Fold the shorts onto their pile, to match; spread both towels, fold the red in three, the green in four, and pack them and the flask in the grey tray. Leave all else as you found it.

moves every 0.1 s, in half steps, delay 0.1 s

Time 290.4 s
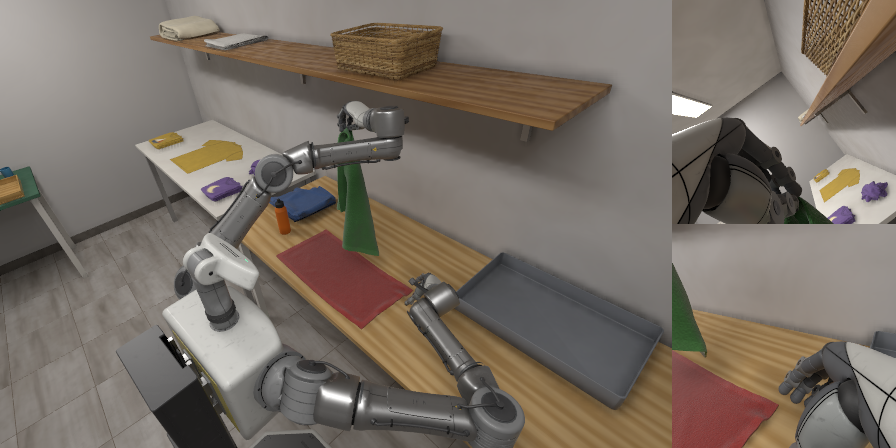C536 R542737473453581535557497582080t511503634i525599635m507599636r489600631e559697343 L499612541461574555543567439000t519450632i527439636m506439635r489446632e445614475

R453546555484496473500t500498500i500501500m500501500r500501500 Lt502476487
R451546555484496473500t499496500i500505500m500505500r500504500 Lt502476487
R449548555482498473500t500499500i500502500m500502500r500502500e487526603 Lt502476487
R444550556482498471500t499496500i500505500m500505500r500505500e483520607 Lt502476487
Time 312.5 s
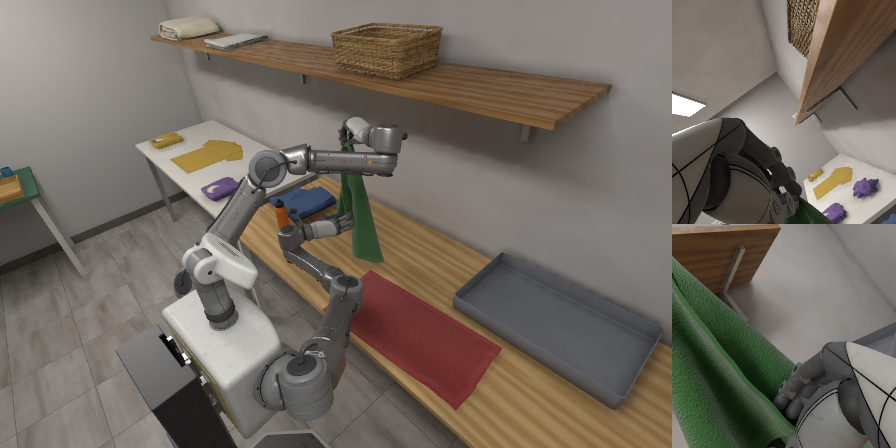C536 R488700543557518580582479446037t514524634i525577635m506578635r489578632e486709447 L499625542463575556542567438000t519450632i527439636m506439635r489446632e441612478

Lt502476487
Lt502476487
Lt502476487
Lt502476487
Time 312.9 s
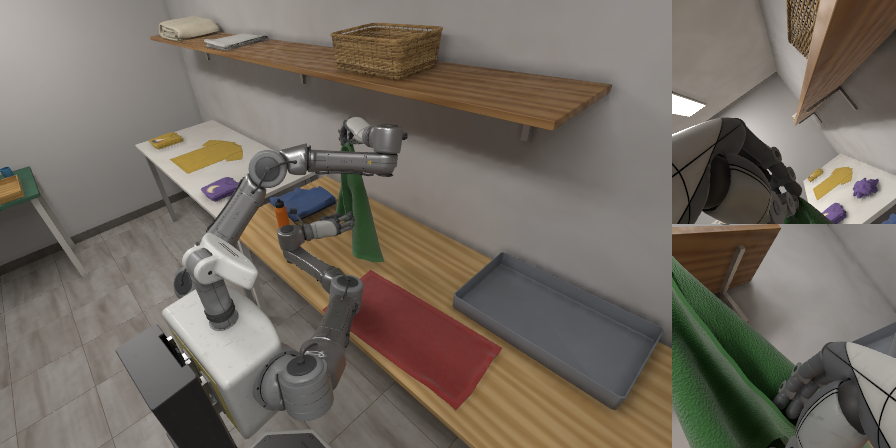C536 R488700543557518580582479446037t514524634i525577635m506578635r489578632e486709447 L499625542463575556542567438000t519450632i527439636m506439635r489446632e441612478

Lt502476487
Lt502476487
Lt502476487
Lt502476487
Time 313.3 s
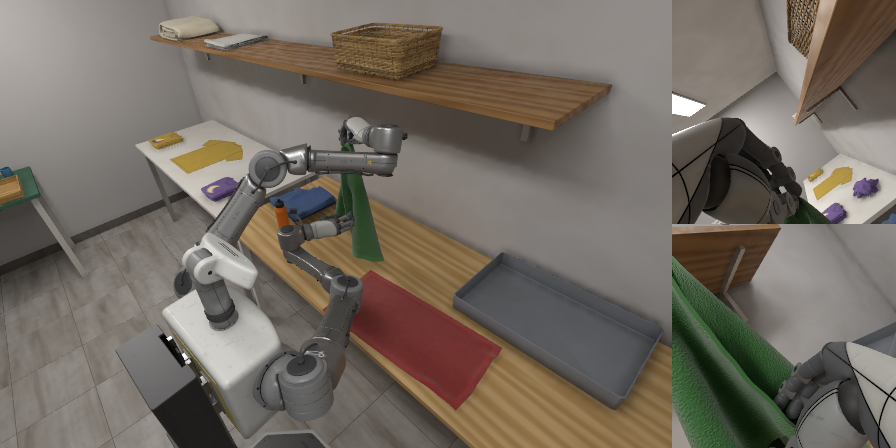C536 R488700543557518580582479446037t514524634i525577635m506578635r489578632e486709447 L499625542463575556542567438000t519450632i527439636m506439635r489446632e441612478

Lt502476487
Lt502476487
R502498498 Lt502476487
R504498501 Lt502476487
R510496504e506486503 Lt502476487
R513496506e508480503 Lt502476487
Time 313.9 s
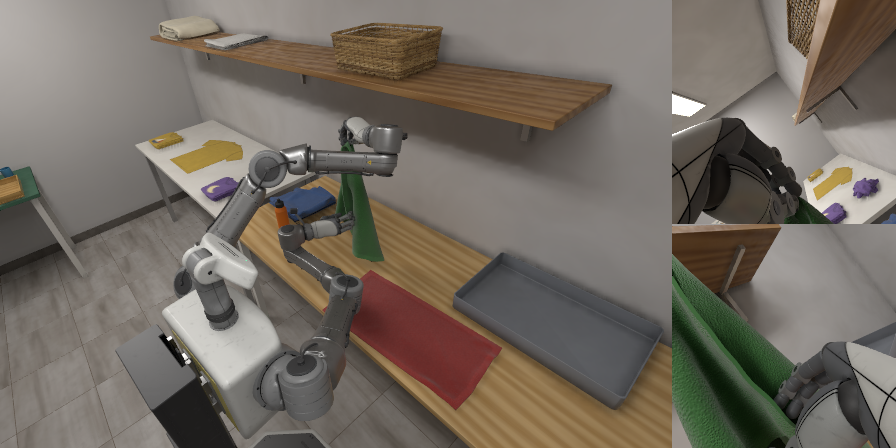C536 R489700543557518580582479446037t514524634i525577635m506578635r489578632e486709447 L499625542463575556542567438000t519450632i527439636m506439635r489446632e441612478

R517496509e508480503 Lt502476487
R518496511e504484503 Lt502476487
R517494509e504486503 Lt502476487
R513496506e502490502 Lt502476487
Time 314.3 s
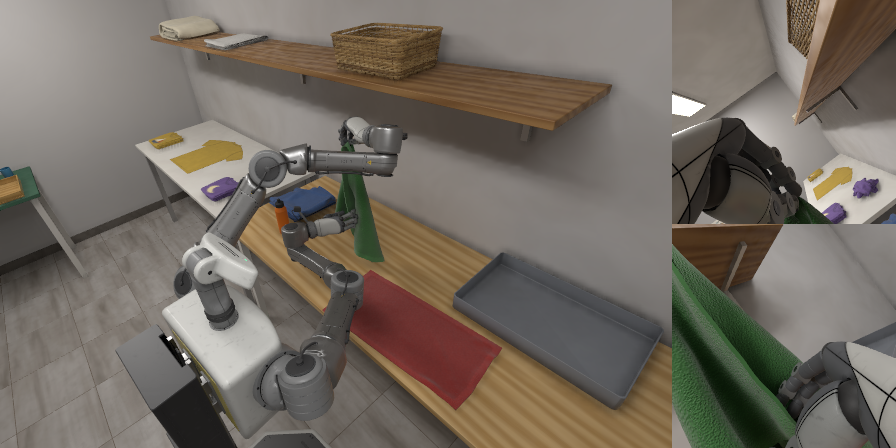C536 R492700546557517580582479446037t514524634i525577635m506578635r489578632e488705448 L499625542463575556542567438000t519450632i527439636m506439635r489446632e441612478

R508498501 Lt502476487
Lt502476487
Lt502476487
Lt502476487
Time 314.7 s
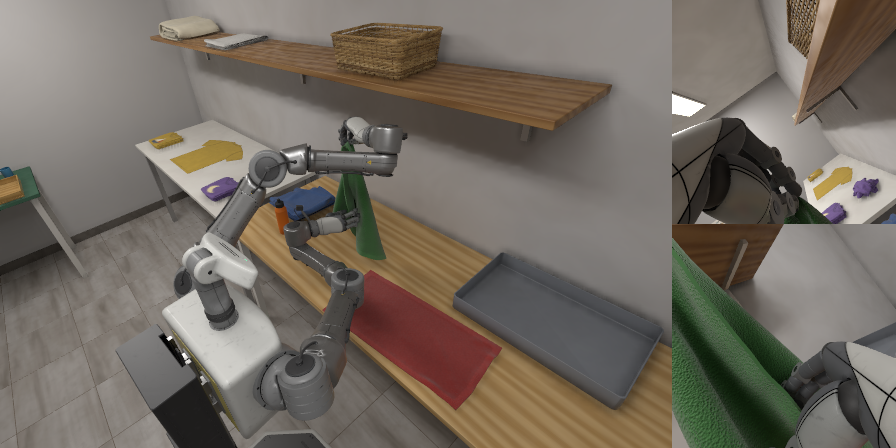C536 R493700547557518580582479446037t514524634i525577635m506578635r489578632e488704448 L499625542463575556542567438000t519450632i527439636m506439635r489446632e441612478

Lt502476487
Lt502476487
Lt502476487
R501496496 Lt502476487
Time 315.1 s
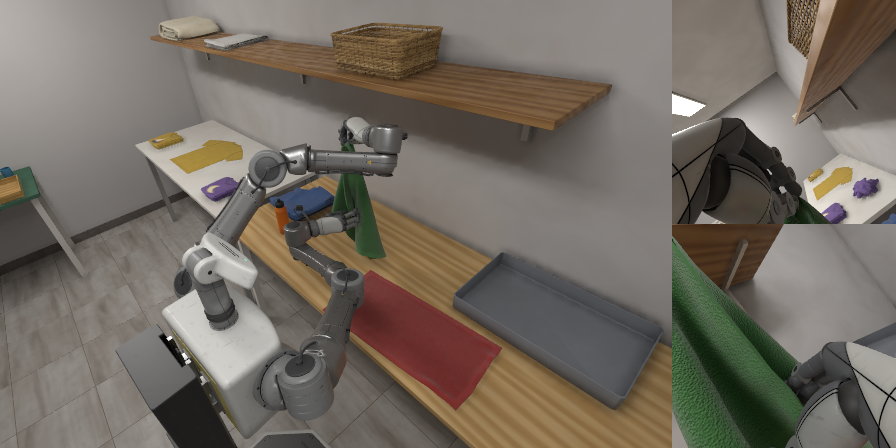C536 R493700547557518580582479446037t514524634i525577635m506578635r489578632e488704448 L499625542463575556542567438000t519450632i527439636m506439635r489446632e441612478

Lt502476487
Lt502476487
Lt502476487
Lt502476487
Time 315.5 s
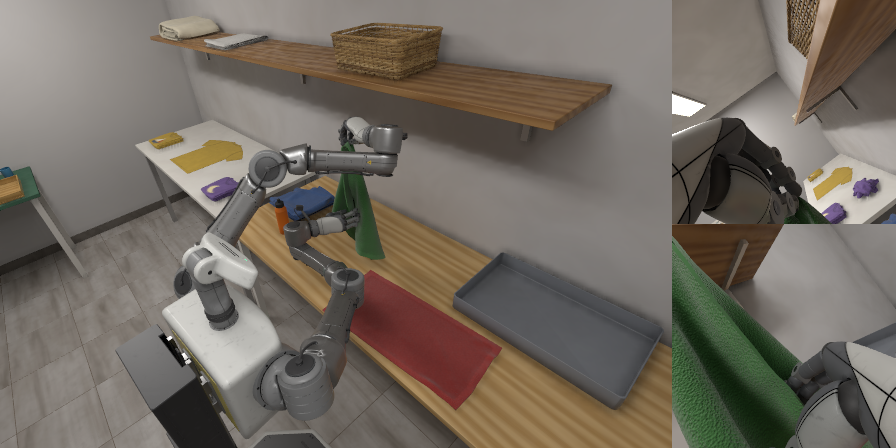C536 R494700547557518580582479446037t514524634i525577635m506578635r489578632e488704448 L499625542463575556542567438000t519450632i527439636m506439635r489446632e441612478

Lt502476487
Lt502476487
Lt502476487
Lt502476487
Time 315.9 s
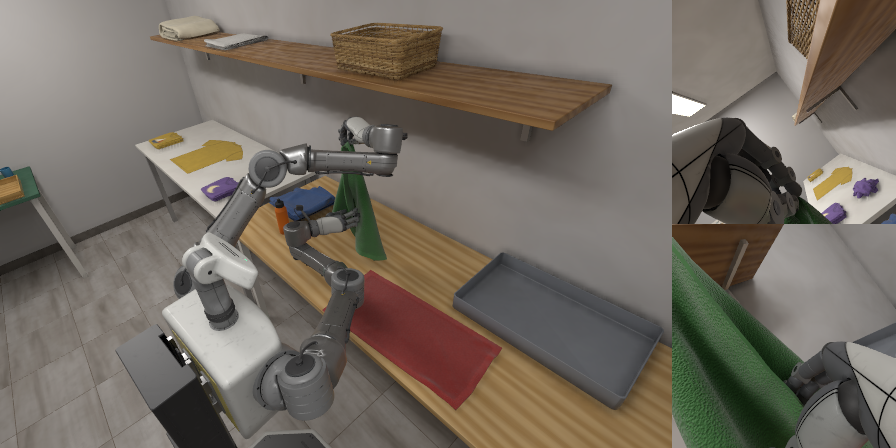C536 R494700547557518580582479446037t514524634i525577635m506578635r489578632e488704448 L499625542463575556542567438000t519450632i527439636m506439635r489446632e441612478

Lt502476487
Lt502476487
Lt502476487
Lt502476487
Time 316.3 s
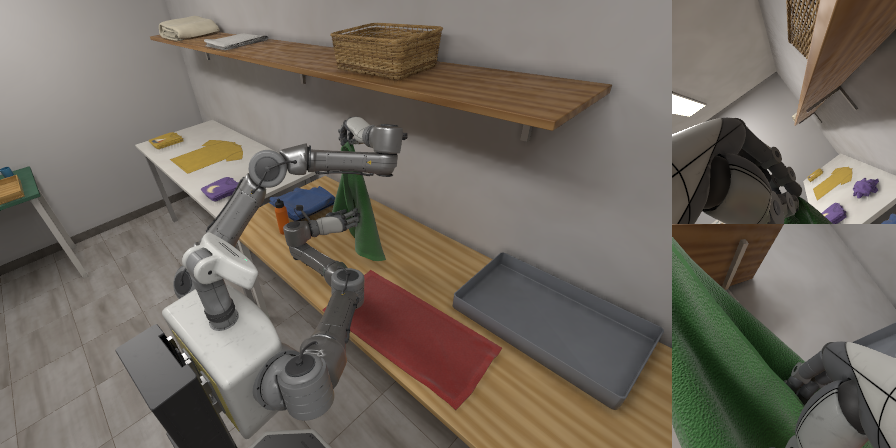C536 R494700547557518580582479446037t514524634i525577635m506578635r489578632e488704448 L499625542463575556542567438000t519450632i527439636m506439635r489446632e441612478

Lt502476487
Lt502476487
Lt502476487
Lt502476487
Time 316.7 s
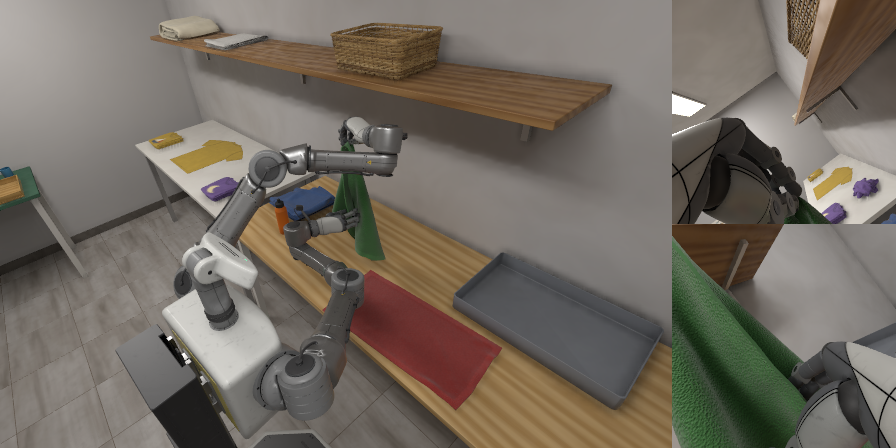C536 R494700547557518580582479446037t514524634i525577635m506578635r489578632e488704448 L499625542463575556542567438000t519450632i527439636m506439635r489446632e441612478

Lt502476487
Lt502476487
Lt502476487
Lt502476487
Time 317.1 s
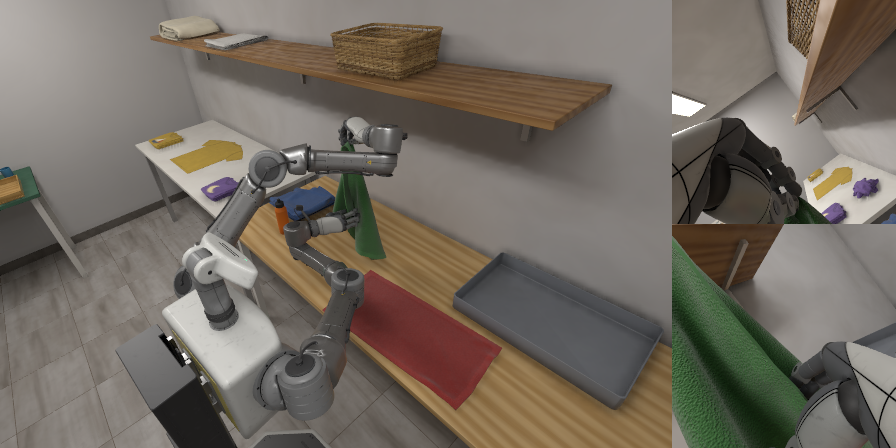C536 R494700547557518580582479446037t514524634i525577635m506578635r489578632e488704448 L499625542463575556542567438000t519450632i527439636m506439635r489446632e441612478

Lt502476487
Lt502476487
Lt502476487
Lt502476487
Lt502476487
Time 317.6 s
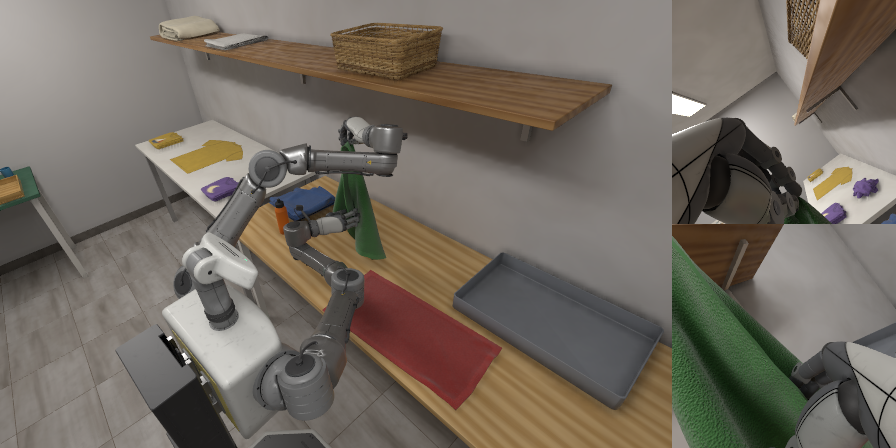C536 R494700547557518580582479446037t514524634i525577635m506578635r489578632e488704448 L499625542463575556542567438000t519450632i527439636m506439635r489446632e441612478

Lt502476487
Lt502476487
Lt502476487
Lt502476487
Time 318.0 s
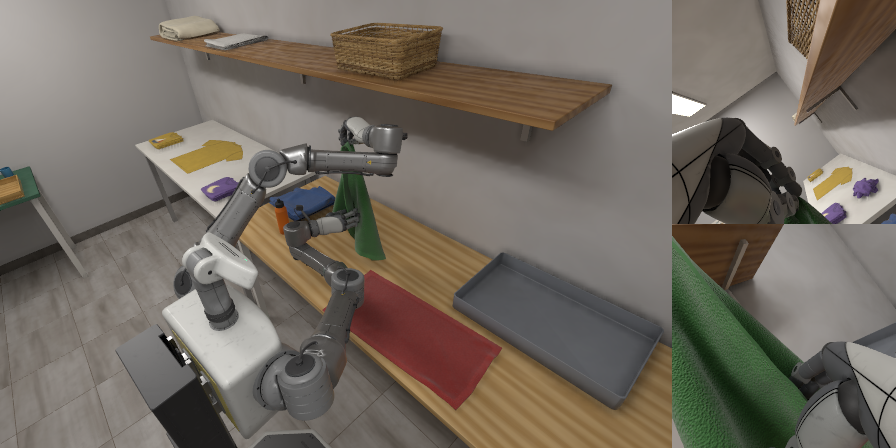C536 R494700547557518580582479446037t514524634i525577635m506578635r489578632e488704448 L499625542463575556542567438000t519450632i527439636m506439635r489446632e441612478

Lt502476487
Lt502476487
Lt502476487
Lt502476487
Lt502476487
Lt502476487
R499498494t500502500i500497500m500497500r500497500 Lt502476487
R496496489i500498500m500499500r500495500 Lt502476487
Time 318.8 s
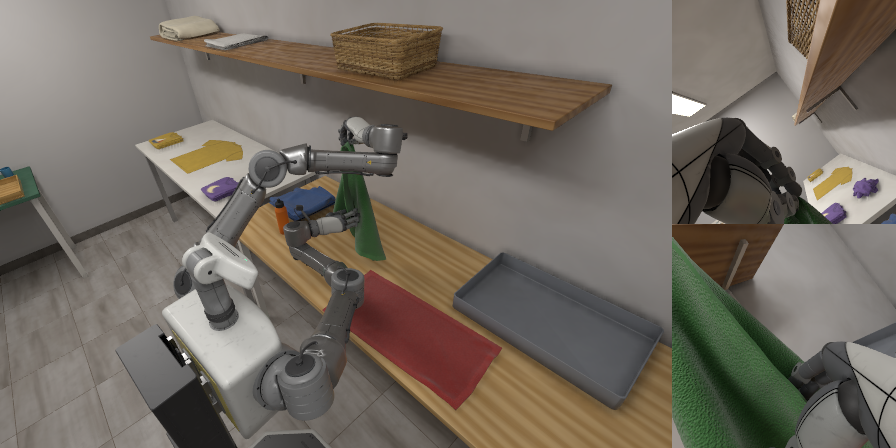C536 R494700547557518580582479446037t514524634i525577635m506577635r489578632e488704448 L499625542463575556542567438000t519450632i527439636m506439635r489446632e441612478

R494496485t501510498i499494499m500497499r500494500 Lt502476487
R492494485t500501500i500498500m500498500r500498500 Lt502476487
R492496487t500502500i500495500m500496500r500497500 Lt502476487
R492498487t500500501m500496500r500496500 Lt502476487
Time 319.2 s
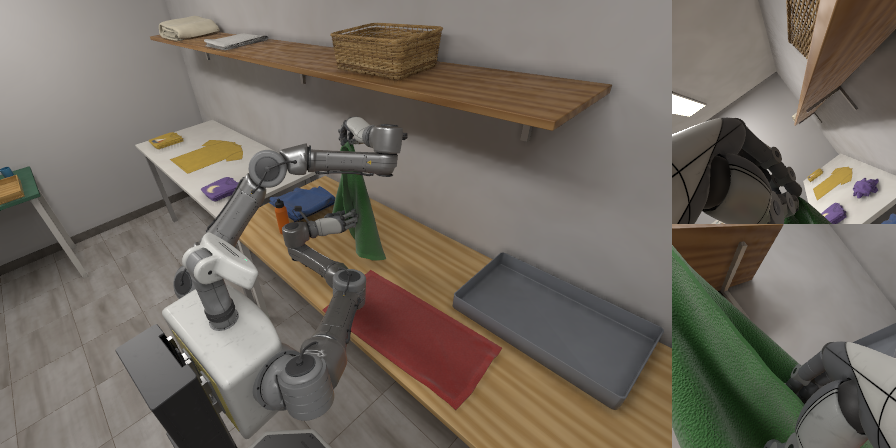C536 R492699545557518580582480446028t515529633i525573635m506574635r489573632e489704448 L499625542463575556542567438000t519450632i527439636m506439635r489446632e441612478

R496500489t500502501i500496500m500496500 Lt502476487
R497500493t500503500m500496500 Lt502476487
Rt500501500m500500501r500498500 Lt502476487
Rt501510497i499494498m500498499r500495500 Lt502476487
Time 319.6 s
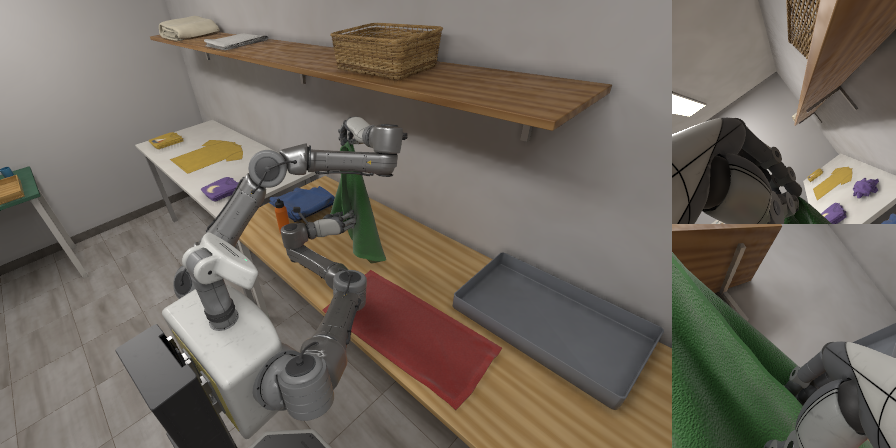C536 R491699544557518580582479446022t515531634i525569635m506569635r489569632e490705448 L499625542463575556542567438000t519450632i527439636m506439635r489446632e441612478

Rt500501500i500498500m500498500r500497500 Lt502476487
Rt500502501i500498501m500496500 Lt502476487
Rt500499502i501500501 Lt502476487
Rt500501500i500499500m500499500r500499500 Lt502476487
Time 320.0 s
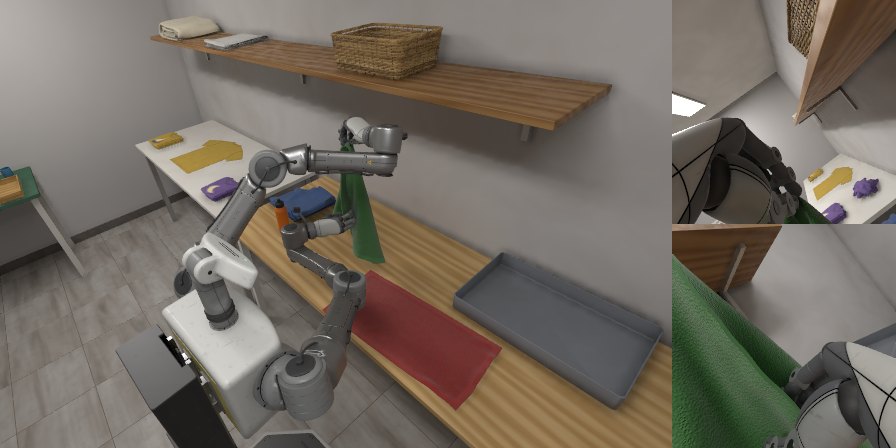C536 R491699544557518580582479446016t516534634i525566636m506567635r489565632e490705448 L499625542463575556542567438000t519450632i527439636m506439635r489446632e441612478

Rt501514496i499492497m500496498r500496500 Lt502476487
Rt500502500i500499500m500499500r500498500 Lt502476487
Rr500498500 Lt502476487
Rt500503499i500498500m500499500r500497500 Lt502476487
